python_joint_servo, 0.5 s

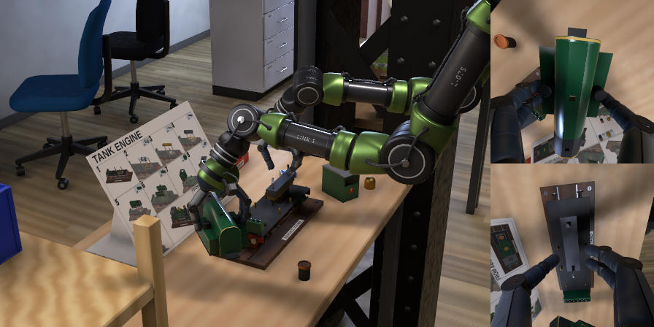R joints -26 19 78 -18 -61 -151, 609 -2 1010, 0 0 -100, -100 0 0, 38, tips 0 -28 145, 12 27 147, -12 27 147. L joints 3 15 82 -28 -69 -132, 611 299 1002, 0 -1 -100, 67 74 -1, 82, tips 0 49 145, 12 -50 147, -12 -50 147. Torso joints 830. Base. Camera -81 1423 1756, 44 -79 -42, -88 -48 -2
right.servo_j([-0.446, 0.338, 1.355, -0.320, -1.064, -2.635])
right.gripper.move(0.038)
right.move_thumb(0.000, -0.028, 0.145)
right.move_index(0.012, 0.027, 0.147)
right.move_middle(-0.012, 0.027, 0.147)
left.servo_j([0.056, 0.269, 1.431, -0.497, -1.204, -2.295])
left.gripper.move(0.082)
left.move_thumb(0.000, 0.049, 0.145)
left.move_index(0.012, -0.050, 0.147)
left.move_middle(-0.012, -0.050, 0.147)
torso.move(0.830)
base.move(0.000, 0.000, 0.000)

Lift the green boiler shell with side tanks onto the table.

right.servo_j([-0.445, 0.336, 1.357, -0.320, -1.062, -2.634])
right.gripper.move(0.037)
right.move_thumb(0.000, -0.028, 0.146)
left.servo_j([0.170, 0.371, 1.003, -0.632, -0.978, -2.010])
left.gripper.move(0.067)
left.move_thumb(0.000, 0.025, 0.142)
left.move_index(0.012, -0.030, 0.146)
left.move_middle(-0.012, -0.031, 0.146)
